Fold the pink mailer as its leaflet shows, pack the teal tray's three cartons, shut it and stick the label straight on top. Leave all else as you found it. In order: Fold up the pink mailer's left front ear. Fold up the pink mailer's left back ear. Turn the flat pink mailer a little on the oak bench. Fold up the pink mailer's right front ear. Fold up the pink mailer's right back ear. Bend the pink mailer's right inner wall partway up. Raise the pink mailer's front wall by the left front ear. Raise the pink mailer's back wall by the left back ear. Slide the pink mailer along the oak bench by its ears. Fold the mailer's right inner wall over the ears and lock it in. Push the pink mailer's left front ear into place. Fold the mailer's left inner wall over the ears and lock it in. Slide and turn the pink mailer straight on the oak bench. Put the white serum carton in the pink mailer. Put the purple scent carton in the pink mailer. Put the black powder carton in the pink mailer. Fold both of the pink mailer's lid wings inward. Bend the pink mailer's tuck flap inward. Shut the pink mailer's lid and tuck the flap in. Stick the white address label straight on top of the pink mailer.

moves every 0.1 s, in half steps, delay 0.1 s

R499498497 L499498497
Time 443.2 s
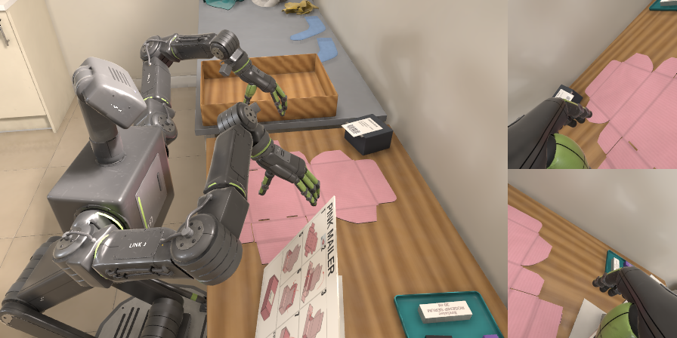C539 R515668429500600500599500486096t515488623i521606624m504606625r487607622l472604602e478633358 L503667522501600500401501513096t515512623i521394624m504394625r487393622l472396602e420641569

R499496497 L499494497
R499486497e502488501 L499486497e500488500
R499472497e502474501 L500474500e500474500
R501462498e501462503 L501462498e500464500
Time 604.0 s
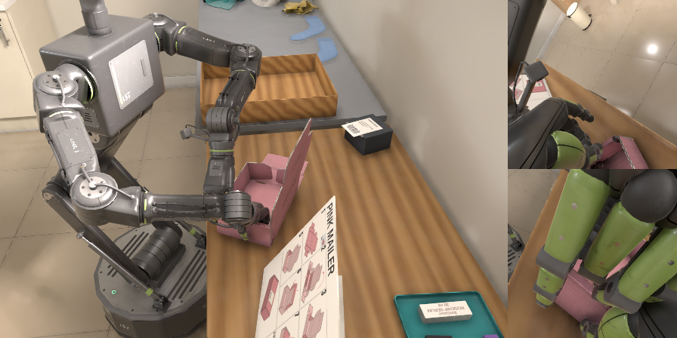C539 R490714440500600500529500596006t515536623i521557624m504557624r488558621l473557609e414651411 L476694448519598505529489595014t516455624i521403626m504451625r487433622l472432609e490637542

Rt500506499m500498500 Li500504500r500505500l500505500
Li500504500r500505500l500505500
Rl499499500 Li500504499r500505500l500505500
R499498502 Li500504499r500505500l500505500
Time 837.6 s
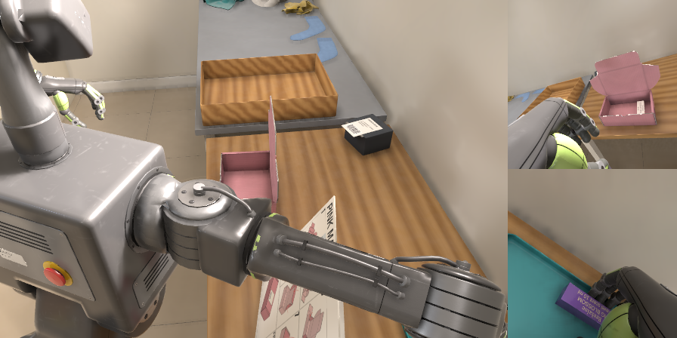C539 R614715353501600500600499501052t515513625i521580625m504581625r487581622l472583610e552611316 L397639469535593492419526447031t515476625i521430625m504431625r487430622l473428609e302605413

hold
Rt500512500i500487500m500487500r500488500l500491499
Rt500501499i500498499m500499499r500494500l500492499
Rt501506498i499496499m500498499r500494500l500492500
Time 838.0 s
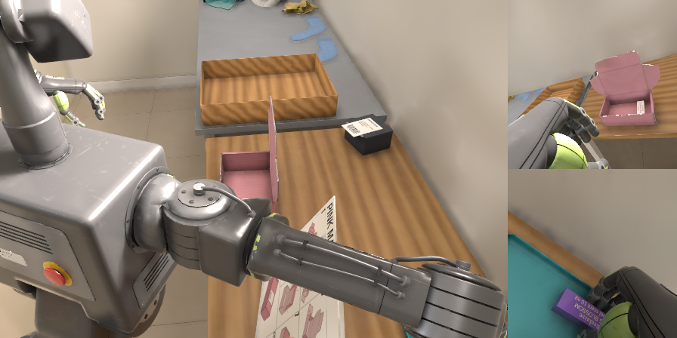C539 R614715353501600500600499501026t515526625i521567626m504568626r487568622l472572609e552611316 L397639469535593492419526447031t515476625i521430625m504431625r487430622l473428609e302605413

Rt501509498i499496499m500498499l500494500
Rr501496500
Rt500507499i500496499r501497499
Ri500495499l500499500
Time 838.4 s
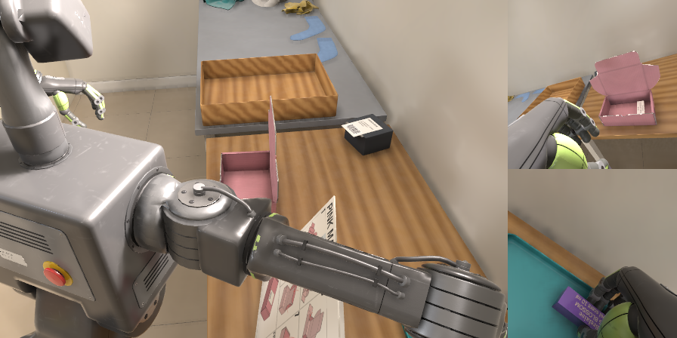C539 R614715353501600500600499501024t516527624i521567625m504567625r487565622l472565609e552611316 L397639469535593492419526447031t515476625i521430625m504431625r487430622l473428609e302605413

hold
hold
Rr500499500
hold
hold
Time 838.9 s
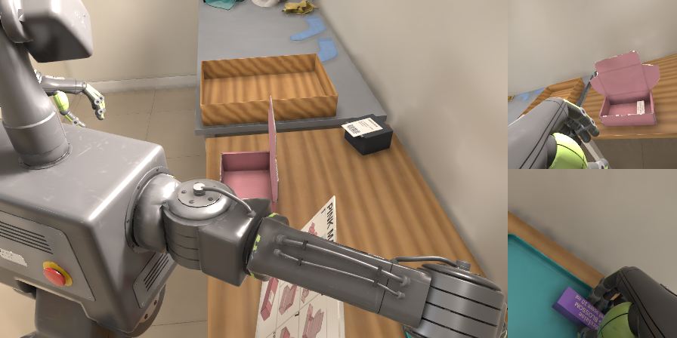C539 R614715353501600500600499501024t516527624i521567625m504567625r487565622l472564609e552611316 L397639469535593492419526447031t515476625i521430625m504431625r487430622l473428609e302605413

R497470501e493490481 Le501500498
R497442501e484484462
R496426502
R493422507500496500500
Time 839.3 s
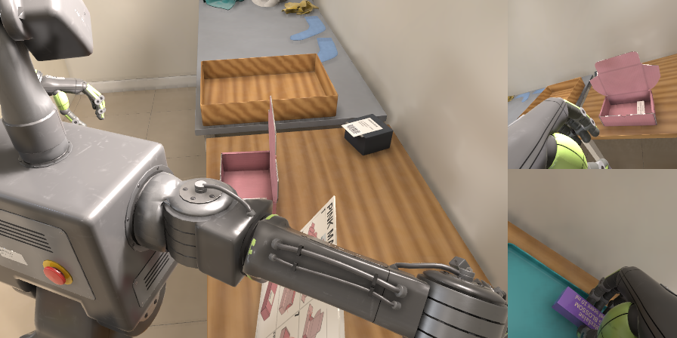C539 R614707353501600500600499501024t516527624i521567625m504567625r487565622l472564609e550609312 L397639469535593492419526447031t515476625i521430625m504431625r487430622l473428609e302605413

R483422523500492500500
R471428543500486500500
R458440563500478500500
R450454575500474500500
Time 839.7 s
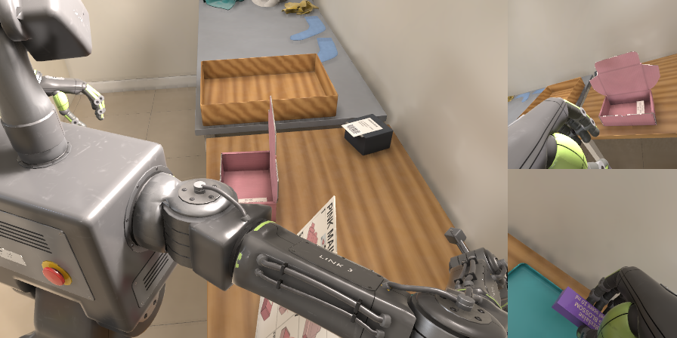C539 R609691359501600500600499509024t516527624i521567625m504567625r487565622l472564609e545607303 L397639469535593492419526447031t515476625i521430625m504431625r487430622l473428609e302605413

R446462582500472500500
R445464584499472502500t499507498r500498499
R442464584499470502500
R443464582500470500500
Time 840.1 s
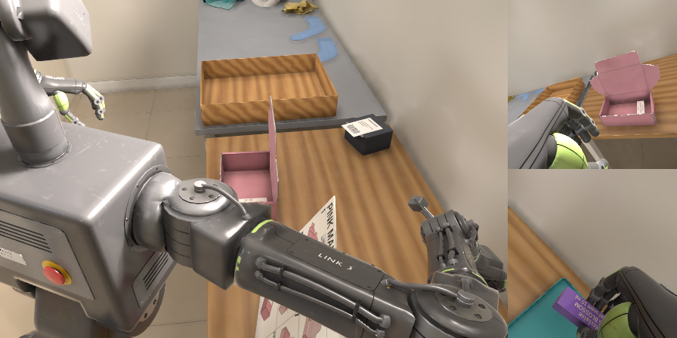C539 R598683377501600499595499530024t515527624i521567625m504567625r487565622l472564609e546606304 L397639469535593492419526447031t515476625i521430625m504431625r487430622l473428609e302605413

R444462581502472501500
R444462581502472501500
R443462582500470500500
R445462584500470500500
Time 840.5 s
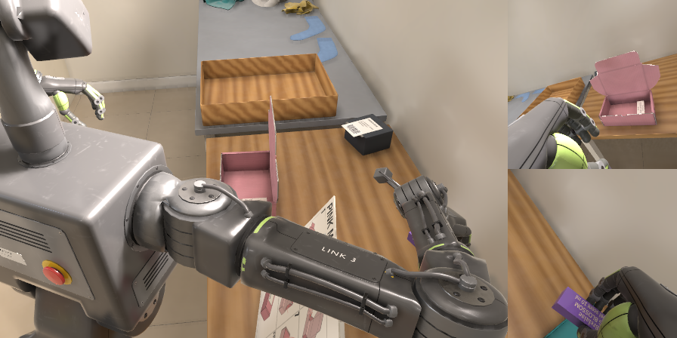C539 R586675395501600500586499550024t515527624i521567625m504567625r487565622l472564609e549606309 L397639469535593492419526447031t515476625i521430625m504431625r487430622l473428609e302605413

R446462582500472500500
R443464580500472500500
R438464577502470501500
R434464572502468501500
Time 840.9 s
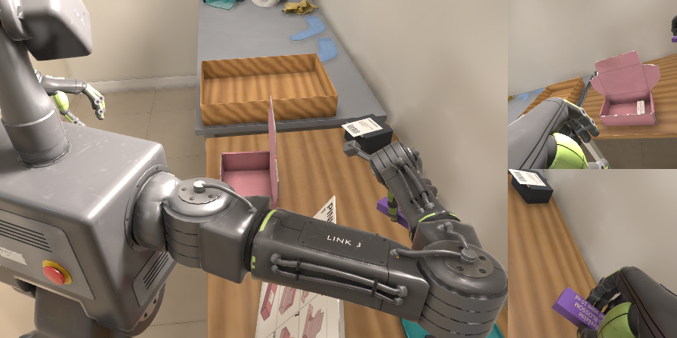C539 R573667414501600500573499568024t515527624i521567625m504567625r487565622l472564609e554608320 L397639470535593492419526447031t515476625i521430625m504431625r487430622l473428609e302605413

R426468562500466500500
R417472554500466500500
R407474543500466500500
R404480532500464500500
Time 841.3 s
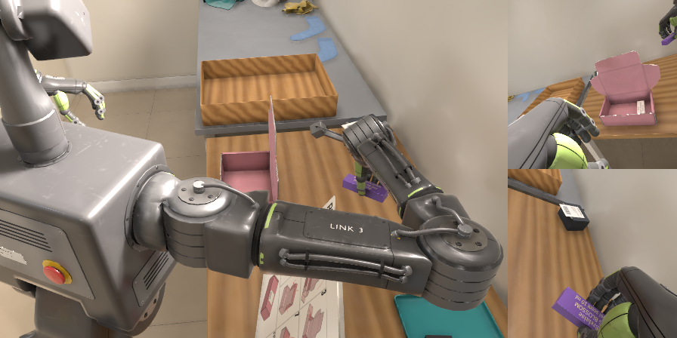C539 R556661427501600500554500584024t515527624i521567625m504567625r487565622l472564609e557608330 L397639470535593492419526447031t515476625i521430625m504431625r487430622l473428609e302605413

R400482524500464500500
R398486519499466502500
R396490515501466503500e507496542
R397494510502468501500e505494548
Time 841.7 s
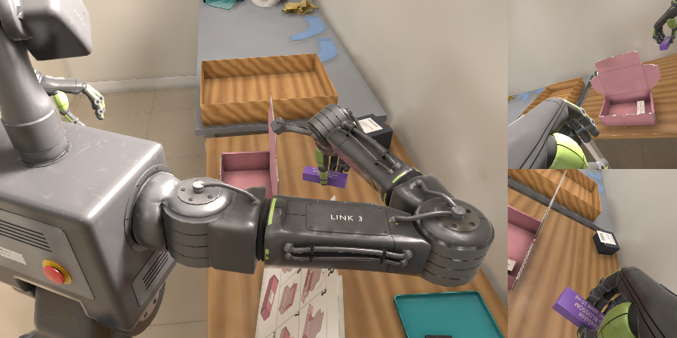C539 R534658433501600500529500596024t515527624i521567625m504567625r487565622l472564609e559609339 L397639470535593492419526447031t515476625i521430625m504431625r487430622l473428609e302605413

R396500508500472500500e504498554
R397506506500476500500e501502562
R396512503500478500500t498507498r500499500
R397516502500480500500
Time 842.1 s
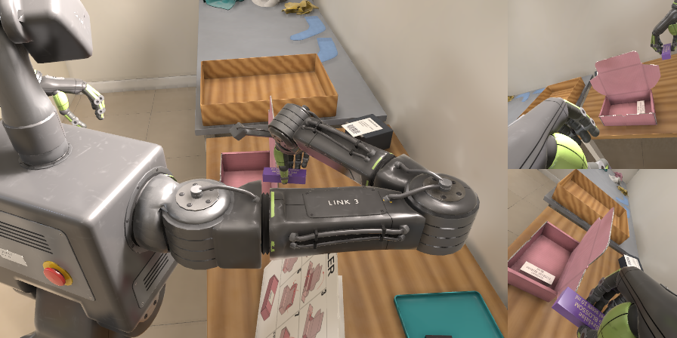C539 R511658435501600500509500600024t515527624i521567625m504567625r487565622l472564609e559608351 L396639470535593492419526447031t515476625i521430625m504431625r487430622l473428609e302606413

R402522509499482502500
R411528522500486500500
R429540545501490498500
R451548566e465524589
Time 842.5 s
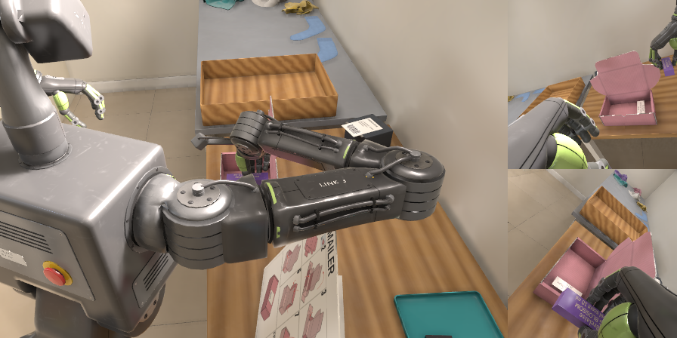C539 R491665439501600500496500600024t514527624i521566625m504567625r487565622l472564609e556612370 L396639470535593492419526447031t515476625i521430625m504431625r487430622l473428609e302606413

R474552578501500498500e465524575
R490552583502504497500e464526565
R496554585
R498550586502504497500
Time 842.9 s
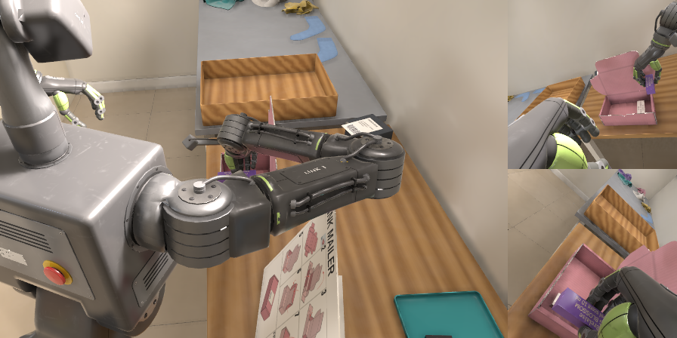C539 R485677457503600499496501600024t514527624i521566625m504567625r487565622l472564609e548617387 L396639470535593492419526447031t515476625i521430625m504431625r487430622l473428609e302606413

R502552584502506497500
R504552583t501507499i501496499r500497499
R512550578501502498500e461518539
R517550567
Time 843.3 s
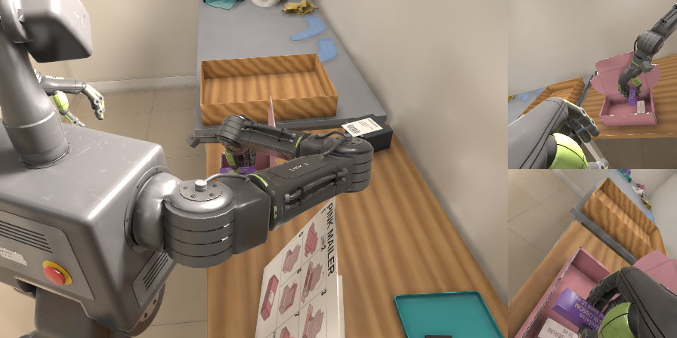C539 R485689476505600499499501600024t515527624i521566625m504567625r487565622l472564609e539624399 L396639470535593492419526447031t515476625i521430625m504431625r487430622l473428609e302606413

R518554547
R515564526
R510568511
R506564502
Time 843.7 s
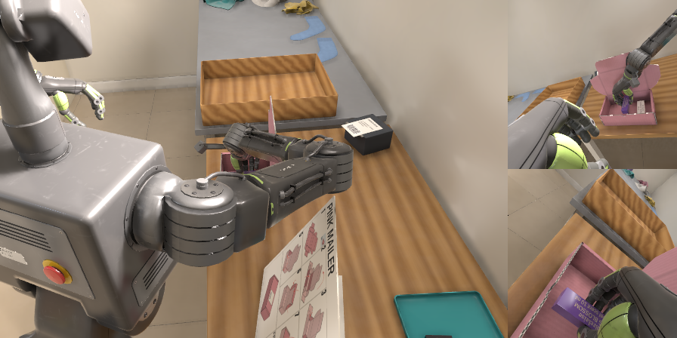C539 R487702485506600499499501600024t515527624i522566625m504567625r487565622l472564609e532630404 L396639470535593492419526447031t515476625i521430625m504431625r487430622l473428609e302605413

R504552498
R502536497e487520501
R501528498e491508504
R501522498e491510504
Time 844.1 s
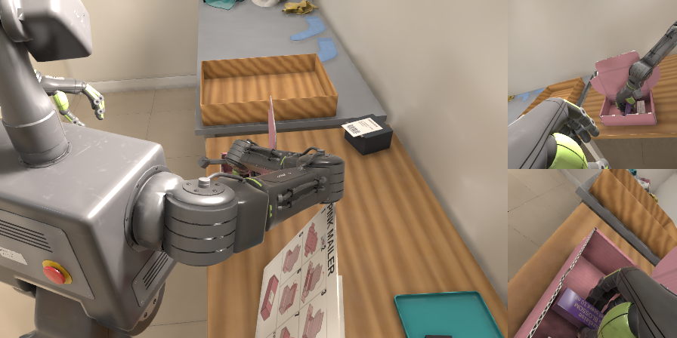C539 R487713485506600500499500600024t515527624i522566625m504567625r487565622l472564609e529636404 L396639470535593492419526447031t515476625i521430625m504431625r487430622l473428609e302605413

hold
R502500497
hold
hold
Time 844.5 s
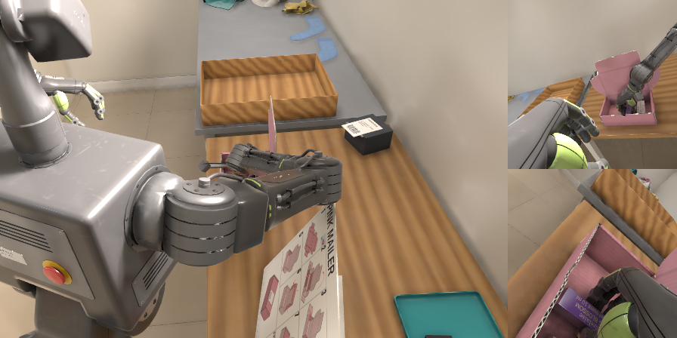C539 R488715485506600500499500600024t515527624i522566625m504567625r487565622l472564609e528638404 L396639470535593492419526447031t515476625i521430625m504431625r487430622l473428609e302605413

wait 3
R502498497
hold
R502498497
hold
hold
R501500498t500504499i500498500r500499500
R501502498t500499500i500499500m500499500r500499500
Rt500498500i500502500m500502500r500502500l500502500
Rt500496500i500504500m500505500r500505500l500505500
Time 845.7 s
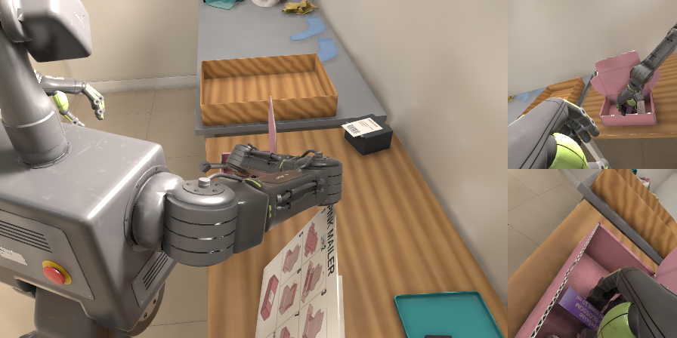C539 R488715485506600500499500600026t515525624i522566625m504566625r487565622l472564609e528638404 L396639470535593492419526447031t515476625i521430625m504431625r487430622l473428609e302605413

Rt500493500i500508500m500508500r500511500l500511500
R501494498t500495500m500505500r500509500l500510500
R501474498i499503500r501505499
R501452498m500501500
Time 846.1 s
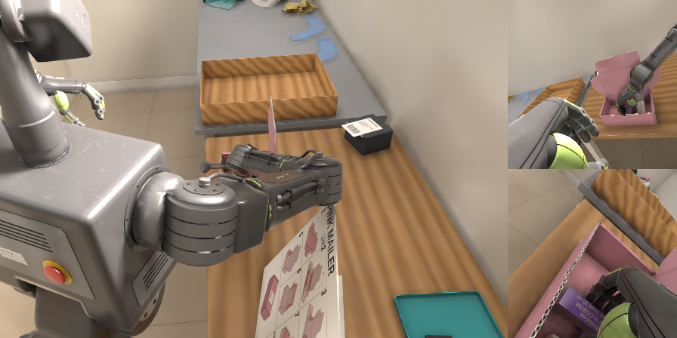C539 R488715485506600500499500600039t515520624i522574625m504573625r487575622l472575609e528638404 L396639470535593492419526447031t515476625i521430625m504431625r487430622l473428609e302605413

R501436498
R500430496
R501434498e515460502
R499450497
